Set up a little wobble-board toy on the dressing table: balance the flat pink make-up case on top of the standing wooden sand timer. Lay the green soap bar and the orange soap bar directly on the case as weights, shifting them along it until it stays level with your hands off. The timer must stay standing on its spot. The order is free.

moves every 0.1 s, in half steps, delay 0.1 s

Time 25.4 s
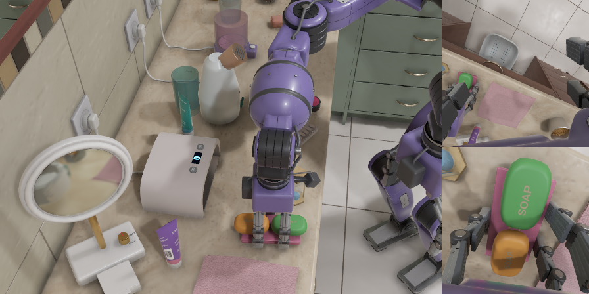C547 R517738411500600500494500400068e538667492 L572678376500600500547500412128e656631375

hold
R500492500
R500480500500500500490
R501460502
R503444503
R506430509
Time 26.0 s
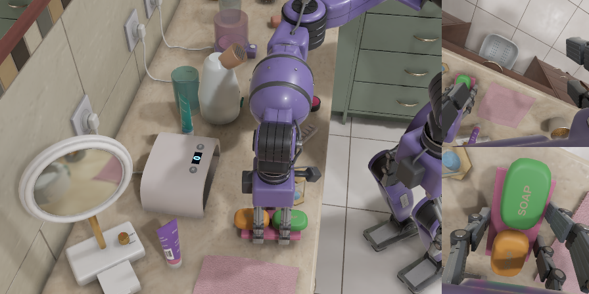C547 R517732411499600500494500400068e537665493 L572678376500600500547500412128e655631375

R510422515
R518424525
R527434536
R534450549
R541466559
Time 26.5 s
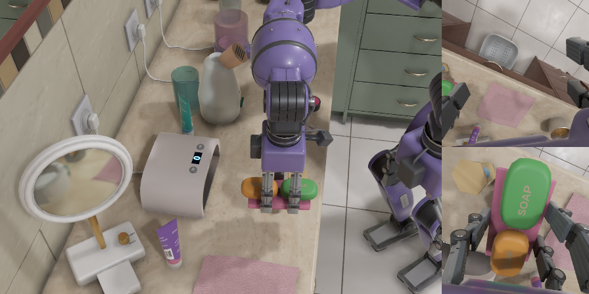C547 R522713418499600499494499400068e532655501 L572678376500600500547500412128e656631375

R541482561
R539494555
R530506544e486494540
R520514529
R512512515
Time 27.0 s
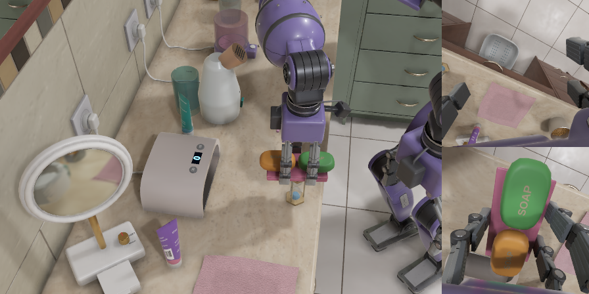C547 R531711433499600499494499400068e526651516 L572678376500600500547500412128e656631375

R504508505
hold
R500498500
hold
hold
R499506498
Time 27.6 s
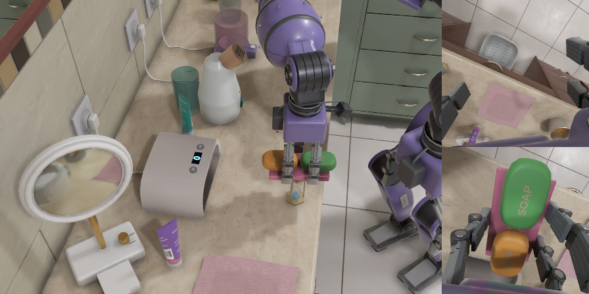C547 R532712434500600500494500400068e525652518 L572678376500600500547500412128e656630375

R499512498
R500514500
R502512499
R502510499
R500506500
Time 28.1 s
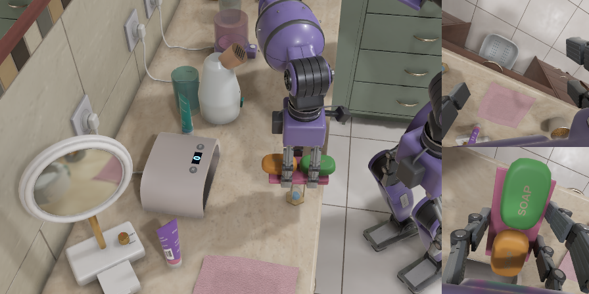C547 R532715433500600500494500400068e525654518 L572678376500600500547500412128e656630375

hold
hold
R501504502500500500540
hold
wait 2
R500504500500500500500
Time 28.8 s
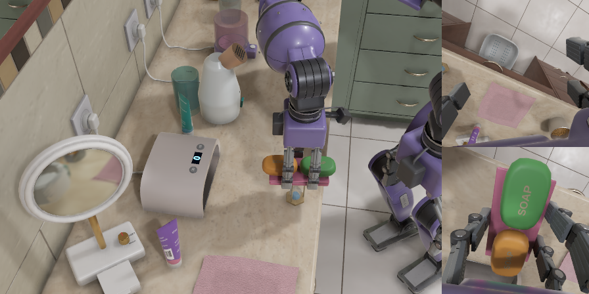C547 R532716433500600500494500400068e525654518 L572678376500600500547500412128e656630375

hold
hold
hold
R500490500
R500474500
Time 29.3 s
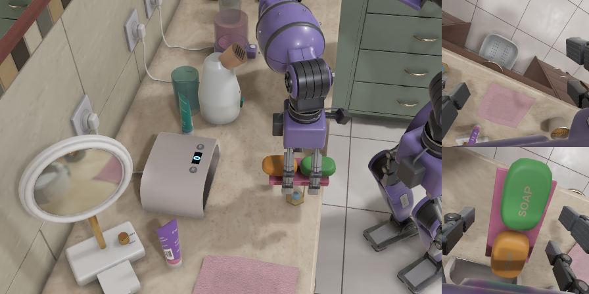C547 R532716433500600500494500400108e525654518 L572678376500600500547500412128e656630375

R500450500
R500428500
R500416500
R501416502
R500428500
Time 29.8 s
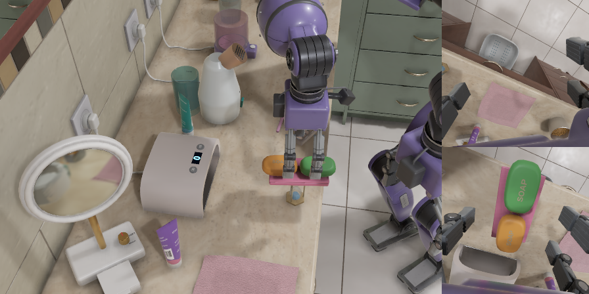C547 R533699434499600499494499400108e526644518 L572678376500600500547500412128e656630375

R500448500
R500470500
hold
hold
hold
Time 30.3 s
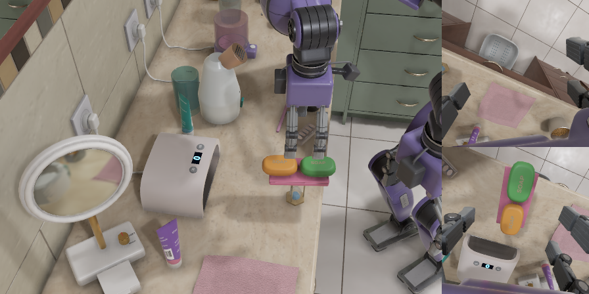C547 R533689434500600500494499400108e527641517 L572678376500600500547500412128e656630375

hold
hold
hold
hold
hold
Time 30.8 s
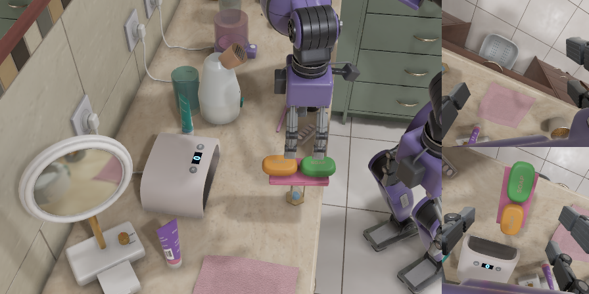C547 R533689434500600500494500400108e527641517 L572678376500600500547500412128e656630375

hold
hold
hold
hold
hold
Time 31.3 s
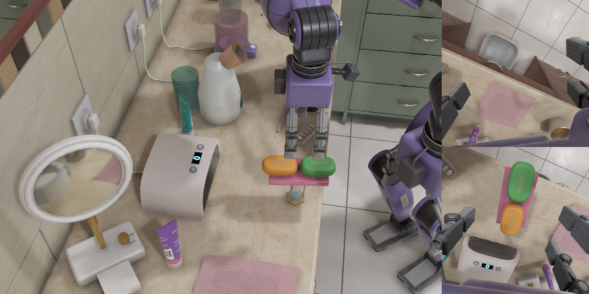C547 R533689434500600500494500400108e527641517 L572678376500600500547500412128e656630375

done
